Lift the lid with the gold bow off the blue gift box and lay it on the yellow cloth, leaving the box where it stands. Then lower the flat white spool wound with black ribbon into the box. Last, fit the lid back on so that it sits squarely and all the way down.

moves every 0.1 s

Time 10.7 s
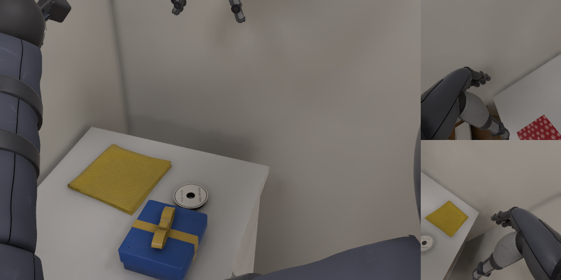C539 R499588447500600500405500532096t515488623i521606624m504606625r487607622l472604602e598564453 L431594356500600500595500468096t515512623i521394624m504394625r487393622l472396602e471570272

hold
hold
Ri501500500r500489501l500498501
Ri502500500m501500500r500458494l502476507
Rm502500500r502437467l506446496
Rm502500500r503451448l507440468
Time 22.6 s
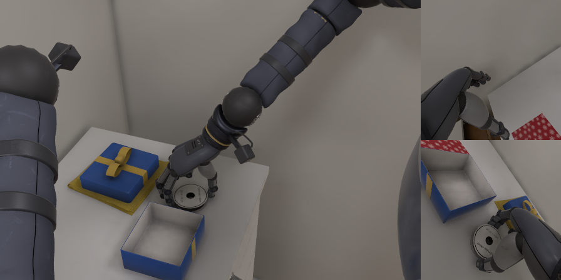C539 R489673417500600500402500481068t515505624i524586625m507589625r490540566l479539560e568576454 L431609356500600500595500468096t515512623i521394624m504394625r487393622l472396602e471585272

Rt500500501i500499500m500495500e504504499
Rt500499500m500495500
Rm500495500
Ri500498500m499500500
Rt500506500i500496500m500499499r500500499l500500499
Rt501511500i500495500m500497499r500500497l500500497
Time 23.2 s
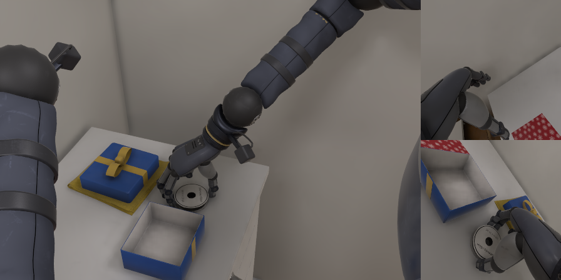C539 R490673417500600500402500481066t515504624i524585625m506585625r490540565l479539559e569577454 L431609356500600500595500468096t515512623i521394624m504394625r487393622l472396602e471585272

Rt501512500i499494500m500495499
Rm500495500r500500497l501501497
R500499499t500512500i499492500m500493500r500500497
R500491499l501501498
R500481500t500513500r500500497l500500498
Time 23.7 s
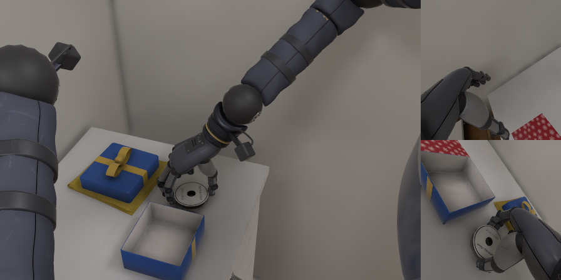C539 R490672417500600500402500481064t515505624i524584625m506584625r490540561l479540555e570577454 L431609356500600500595500468096t515512623i521394624m504394625r487393622l472396602e471585272

R499472500500499500500
R499468496500498500500r500501497l500500498
R496473483500495500500
R491480470500491500500
R487486460500487500500r500501498l500501498
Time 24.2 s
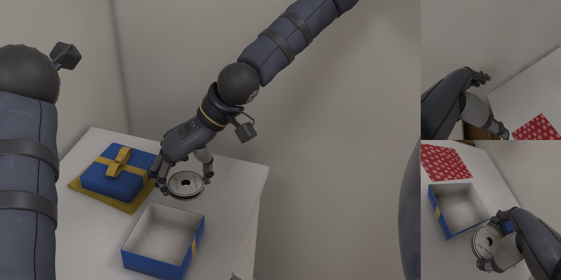C539 R487657408500600500404500471064t515505624i524584625m506584625r490541557l479540552e568570456 L431609356500600500595500468096t515512623i521394624m504394625r487393622l472396602e471585272

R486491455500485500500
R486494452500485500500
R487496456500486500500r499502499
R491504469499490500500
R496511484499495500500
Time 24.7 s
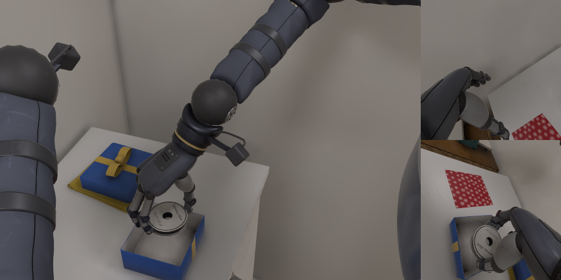C539 R481656387500600500414500449064t515505624i524584625m506584625r490543556l478541551e553573451 L431609356500600500595500468096t515512623i521394624m504394625r487393622l472396602e471585272

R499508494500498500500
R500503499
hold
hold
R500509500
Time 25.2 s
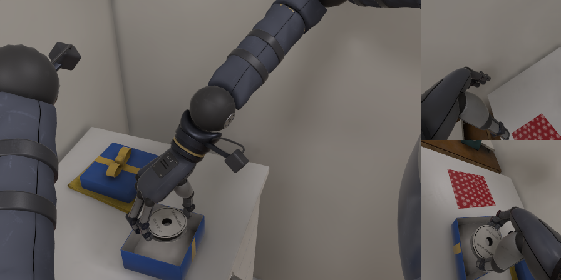C539 R480658386500600500415500448064t515505624i524584625m506584625r489543556l478541551e551574450 L431609356500600500595500468096t515512623i521394624m504394625r487393622l472396602e471585272

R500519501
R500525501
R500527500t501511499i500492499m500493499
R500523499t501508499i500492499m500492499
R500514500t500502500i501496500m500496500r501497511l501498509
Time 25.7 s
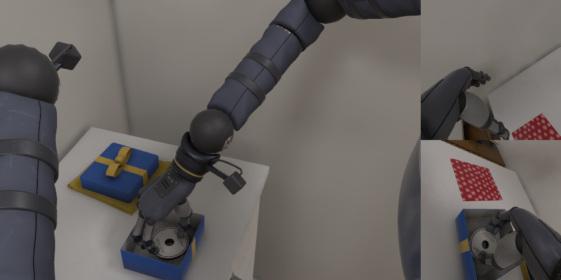C539 R480669386500600500414500448040t515518624i523572624m506573624r490543556l478541551e550580447 L431609356500600500595500468096t515512623i521394624m504394625r487393622l472396602e471585272

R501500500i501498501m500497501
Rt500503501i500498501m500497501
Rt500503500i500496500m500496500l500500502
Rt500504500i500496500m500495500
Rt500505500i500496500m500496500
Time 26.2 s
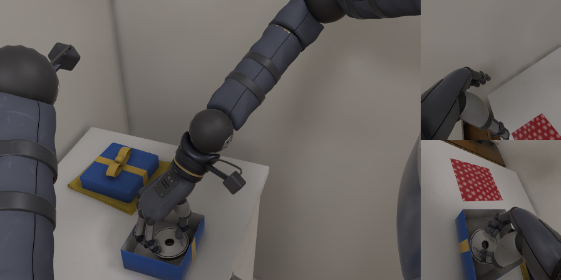C539 R480669386500600500415500448031t515522624i524568625m506568625r491540566l479539560e550580447 L431609356500600500595500468096t515512623i521394624m504394625r487393622l472396602e471585272

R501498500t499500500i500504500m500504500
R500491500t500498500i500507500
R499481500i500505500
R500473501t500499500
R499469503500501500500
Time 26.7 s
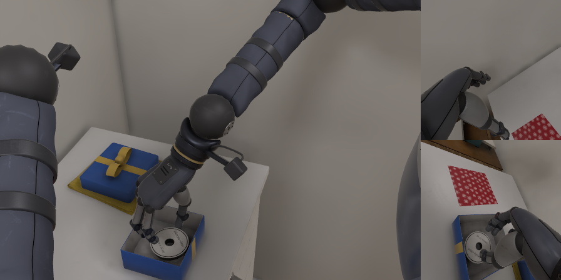C539 R480660386500600500414500448037t515521624i524573625m506572625r491540566l479539560e551577449 L431609356500600500595500468096t515512623i521394624m504394625r487393622l472396602e471585272

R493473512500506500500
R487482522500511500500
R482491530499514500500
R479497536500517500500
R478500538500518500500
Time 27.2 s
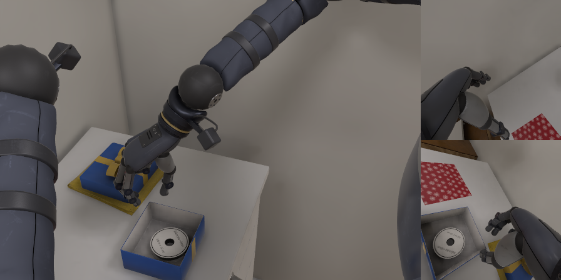C539 R471653401500600500404500471037t515521624i524573625m506572625r491540566l479539560e553572452 L431609356500600500595500468096t515512623i521394624m504394625r487393622l472396602e471585272

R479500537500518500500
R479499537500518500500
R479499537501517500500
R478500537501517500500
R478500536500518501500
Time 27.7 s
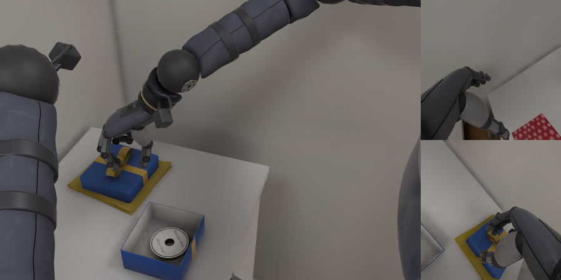C539 R460653420500600500400500501037t515521624i524573625m506572625r491540566l479539560e552573451 L431609356500600500595500468096t515512623i521394624m504394625r487393622l472396602e471585272

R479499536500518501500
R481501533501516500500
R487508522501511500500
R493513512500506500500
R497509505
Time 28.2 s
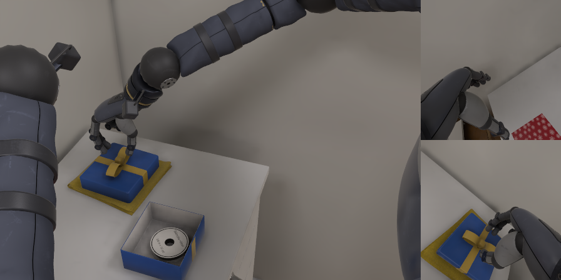C539 R452656434500600500403500526037t515521624i524573625m506572625r491540566l479539560e547576448 L431609356500600500595500468096t515512623i521394624m504394625r487393622l472396602e471585272

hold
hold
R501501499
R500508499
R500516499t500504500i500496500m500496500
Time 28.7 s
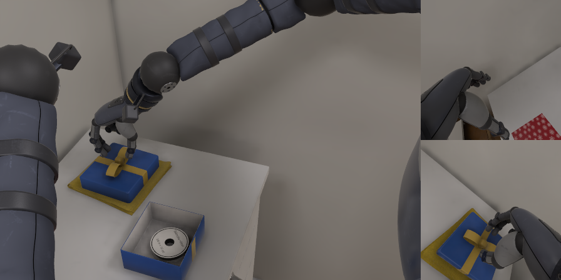C539 R451659434500600500403500526036t515521624i524572625m506572625r490540566l479539560e546577447 L431609356500600500595500468096t515512623i521394624m504394625r487393622l472396602e471585272

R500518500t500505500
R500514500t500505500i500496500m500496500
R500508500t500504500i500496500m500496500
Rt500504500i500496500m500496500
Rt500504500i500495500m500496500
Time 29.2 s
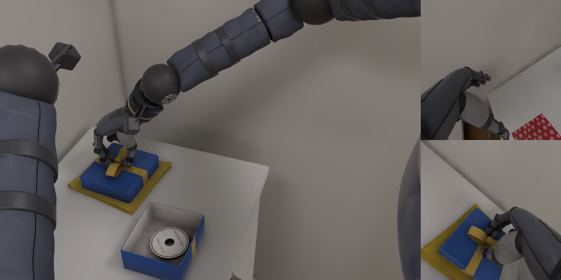C539 R451664434500600500403500526022t515528624i524565625m506565625r491540566l479539560e545580445 L431609356500600500595500468096t515512623i521394624m504394625r487393622l472396602e471585272

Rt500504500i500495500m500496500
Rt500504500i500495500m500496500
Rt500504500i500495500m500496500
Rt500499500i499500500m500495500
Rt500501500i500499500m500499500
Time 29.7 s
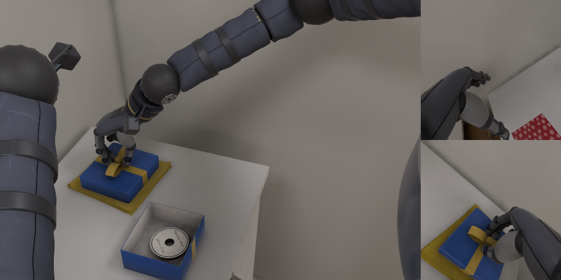C539 R451664434500600500403500526016t515530625i524561626m506560626r491540566l479539560e545580445 L431609356500600500595500468096t515512623i521394624m504394625r487393622l472396602e471585272

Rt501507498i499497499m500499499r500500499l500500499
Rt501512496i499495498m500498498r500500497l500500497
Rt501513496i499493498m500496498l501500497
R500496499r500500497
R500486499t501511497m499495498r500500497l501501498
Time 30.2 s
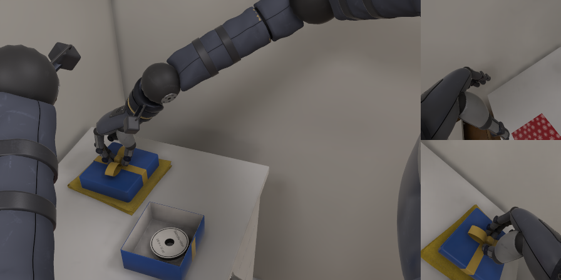C539 R451663434500600500403500526013t515533624i524560626m507561625r491540563l479539557e545580445 L431609356500600500595500468096t515512623i521394624m504394625r487393622l472396602e471585272

R502476497l500500498
R506472490501499500500r499500497l500500498
R512474479501498500500m500495498l500500498
R519482465500497500500r500500497l500501498
R525490456500497500500
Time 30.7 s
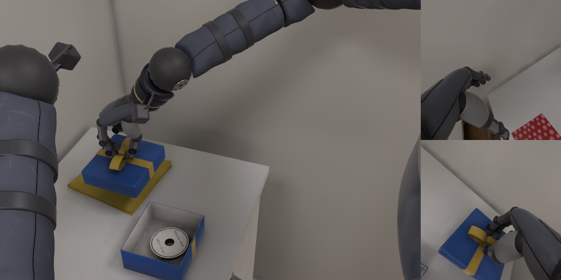C539 R458651422499600501403499523013t515532624i524560626m506561625r490540559l479540553e550575450 L431609356500600500595500468096t515512623i521394624m504394625r487393622l472396602e471585272

R527494453500497499500r500501498l500501498e506501502
R526494452500497499500
R525493452500497499500
R526494452500497500500r500501499l500501499
R526494453500497500500
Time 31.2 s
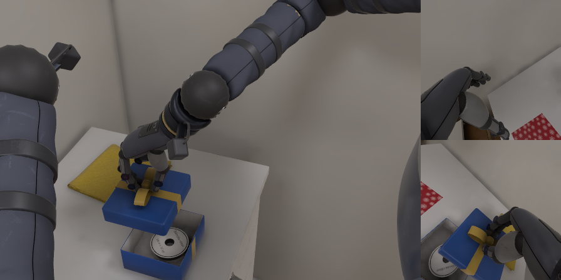C539 R471648399500600501402499518013t515532624i524560626m506561625r490541557l478541551e552578449 L431609356500600500595500468096t515512623i521394624m504394625r487393622l472396602e471585272

R523497459500497499500
R515506472r499502499
R508511485
R503508494
R500502499500499500500
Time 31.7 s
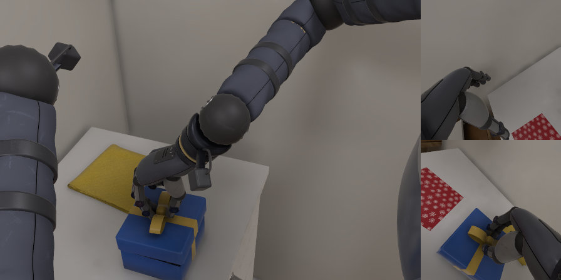C539 R479650385500600501401500515013t515532624i524560626m506561625r490543556l478542551e550583445 L431609356500600500595500468096t515512623i521394624m504394625r487393622l472396602e471585272

hold
hold
R500501501499501501500
R500503501499502502500
R501503501499502502500e493490502
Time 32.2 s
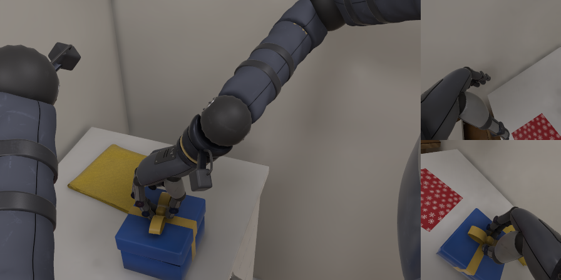C539 R479650386499600500401499516013t515532624i524560626m506561625r490543556l478542551e550583446 L431609356500600500595500468096t515512623i521394624m504394625r487393622l472396602e471585272

R501504499499501502500e481475503
R500505492498500501500e464460498
R500508496499500500500e453447492
R500506507501501499500e463454490
R500504508e484477495
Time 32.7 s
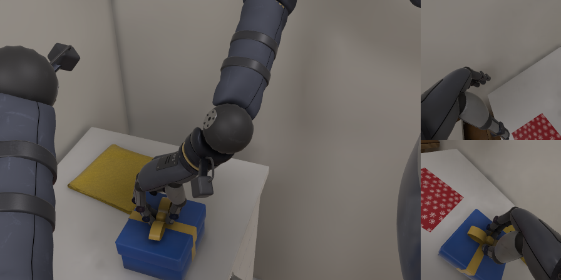C539 R479653385497600500402497517013t515532624i524560626m506560625r490543556l478542551e533562444 L431609356500600500595500468096t515512623i521394624m504394625r487393622l472396602e471585272

R501502503
hold
R501500500501500500500
hold
hold
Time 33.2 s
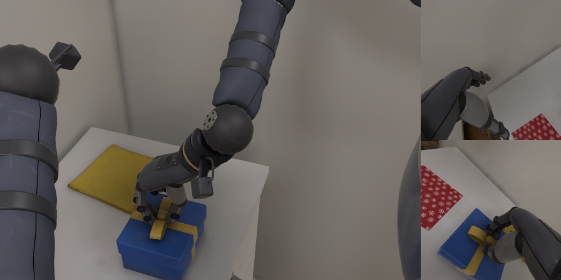C539 R479654386498600500402498518013t515532624i524560626m506561625r490543556l478542551e532561443 L431609356500600500595500468096t515512623i521394624m504394625r487393622l472396602e471585272

R500497500
R500493500
R499491500
R499490499
R500493499t502511497
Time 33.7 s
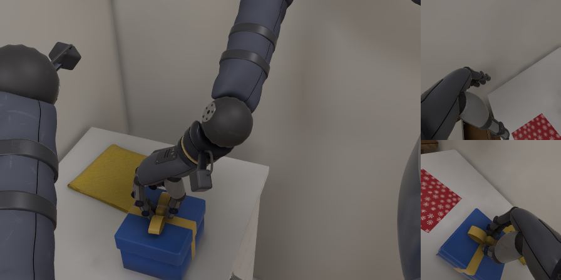C539 R479651386498600500402498518013t515532624i524560626m506561625r490543556l478542551e532559444 L431609356500600500595500468096t515512623i521394624m504394625r487393622l472396602e471585272

R500497500
hold
hold
R500503501
R501506501499500500500
R501508500
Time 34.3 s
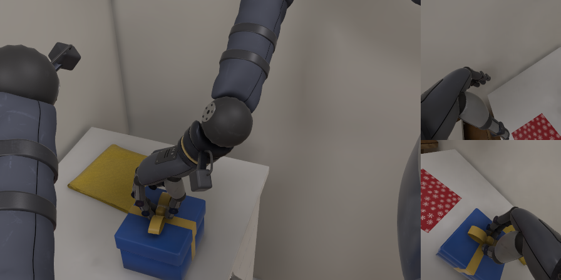C539 R478651386498600500402498518013t515532624i524560626m506560625r490543556l478542551e532560444 L431609356500600500595500468096t515512623i521394624m504394625r487393622l472396602e471585272

R501509500
R500507500
R499504500e503508500
R500502500e503505501
Re501502500
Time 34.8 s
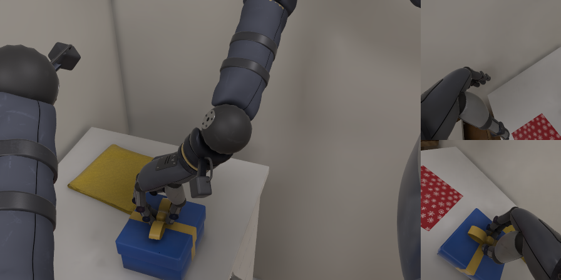C539 R479654386498600499402498518013t515532624i524560626m506560625r490543556l478542551e533563444 L431609356500600500595500468096t515512623i521394624m504394625r487393622l472396602e471585272

hold
hold
R500495500
R500490500
R501489500
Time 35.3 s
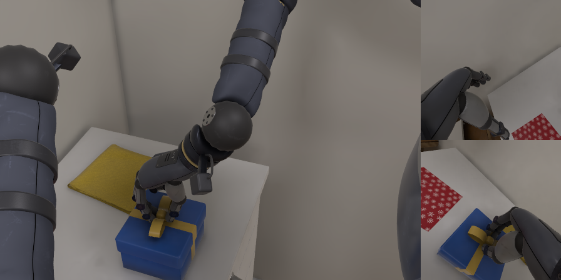C539 R479652386498600499402498518013t515532624i524560626m506560625r490543556l478542551e534562444 L431609356500600500595500468096t515512623i521394624m504394625r487393622l472396602e471585272

R501490500
Rt502510497i499493497
R500498500
hold
hold
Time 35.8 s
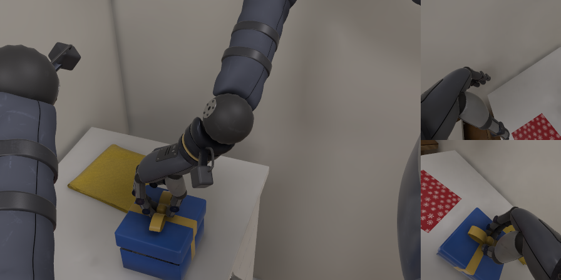C539 R479650386498600499402498518013t515532624i524560625m506560625r490543556l478542551e534560445 L431609356500600500595500468096t515512623i521394624m504394625r487393622l472396602e471585272

R500502500501500499500
R499504500501500498500
R499507500
R500510499501500499500
R500511499
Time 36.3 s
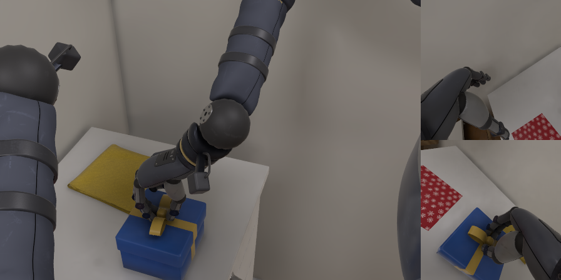C539 R479653386500600501402500518013t515532624i524560625m506560625r490543556l478542551e532561444 L431609356500600500595500468096t515512623i521394624m504394625r487393622l472396602e471585272

R500509500
R501506500
hold
hold
hold
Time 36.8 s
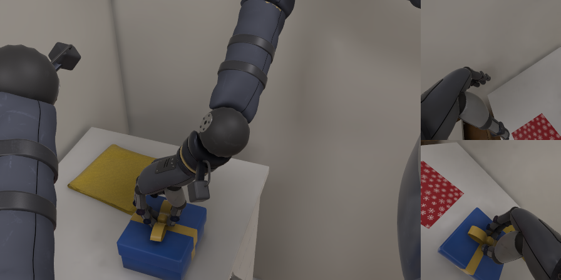C539 R479656386500600501402500518013t515532624i524560625m506560625r490543556l478542551e532563443 L431609356500600500595500468096t515512623i521394624m504394625r487393622l472396602e471585272

R499504500
R500509500
R500509499e493499495
R500507499e488491493
R499503500e491492495
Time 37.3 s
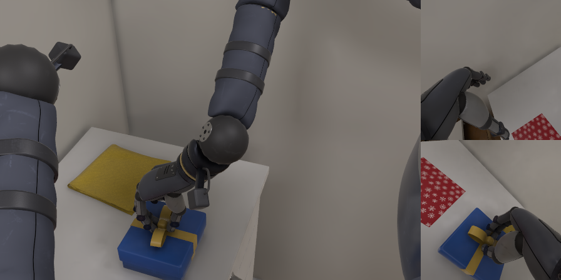C539 R479659386500600501402500518013t515532624i524560625m506560625r490543556l478542551e529563441 L431609356500600500595500468096t515512623i521394624m504394625r487393622l472396602e471585272

hold
hold
hold
Rt501506499i499497499m500498499
Rt499500500i500499500m500499500
Rt500498500i500501500m500502500
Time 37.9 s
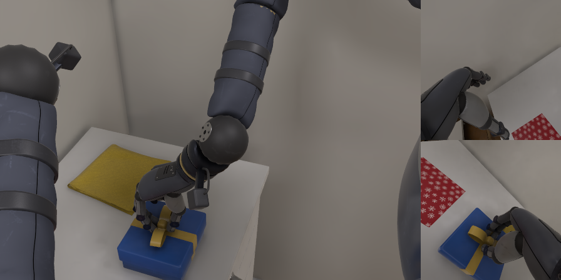C539 R478659386500600501402500518014t515531624i524560625m506560625r490543556l478542551e528562440 L431609356500600500595500468096t515512623i521394624m504394625r487393622l472396602e471585272

Rt500497500i500503500m500503500
Rt500497500i500504500m500504500
Rt500495500i500506500m500506500r500499502l500499501
Rt500497500i500505500m500505500r501497503l501498505
Rt500498500i500504500r500499505l500499503
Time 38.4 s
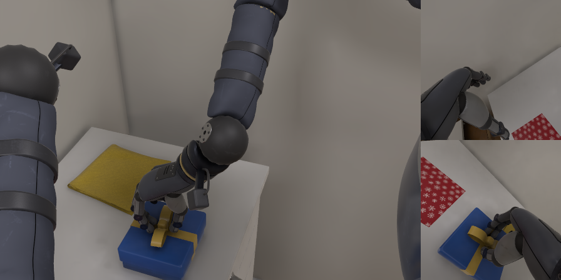C539 R478660386500600501402500518026t515526624i524566625m506567625r490541558l478541553e528562440 L431609356500600500595500468096t515512623i521394624m504394625r487393622l472396602e471585272

Rt500499500r500499503l501499505
Rm500501500r500500502l501499504
R500495500t500492500i500508500m500508500r500500502
R501487500t500484500i500516500m500517500r500500502l500499502e509500507
R503475502t500484500i500516500m500516500r500500502l500500502e514494512
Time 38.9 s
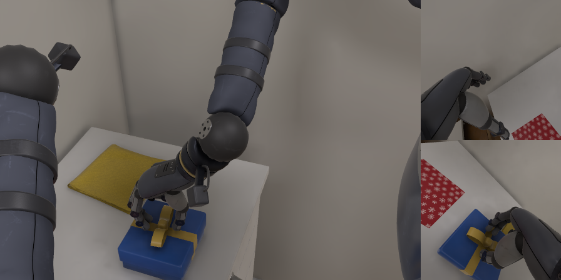C539 R478657386500600501402500518044t515518624i524577625m506577625r490541562l479539558e530562442 L431609356500600500595500468096t515512623i521394624m504394625r487393622l472396602e471585272

R508464504r500500502e514481514
R515460506r500500502e517473517
R524463509r500500502e528482520
R526471510500500500500e533491520
R521480508e526495514
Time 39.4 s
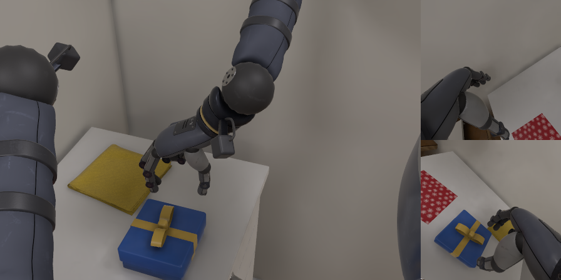C539 R488638390500600501402499518064t515507624i524586625m506586625r490541565l478539560e543553451 L431609356500600500595500468096t515512623i521394624m504394625r487393622l472396602e471585272

R512488505
R504495502
hold
hold
hold
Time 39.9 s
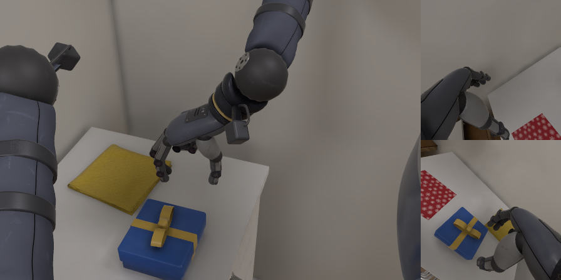C539 R491635391500600501402500518064t515507624i524586625m506586625r490541566l478539560e547552453 L431609356500600500595500468096t515512623i521394624m504394625r487393622l472396602e471585272

hold
hold
hold
hold
hold
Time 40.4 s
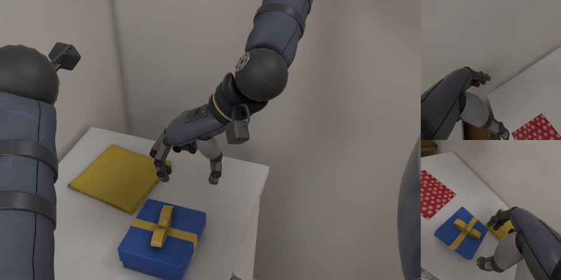C539 R491635391500600501402500518064t515507624i524586625m506586625r490541566l478539560e547552453 L431609356500600500595500468096t515512623i521394624m504394625r487393622l472396602e471585272

hold
hold
hold
hold
hold
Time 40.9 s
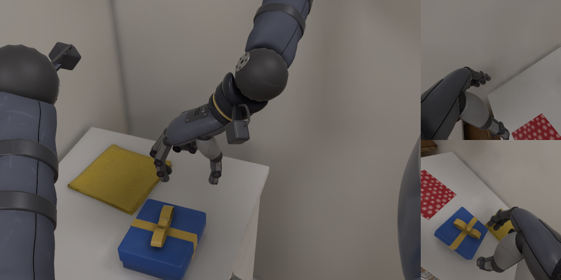C539 R491635391500600501402500518064t515507624i524586625m506586625r490541566l478539560e547552453 L431609356500600500595500468096t515512623i521394624m504394625r487393622l472396602e471585272

done
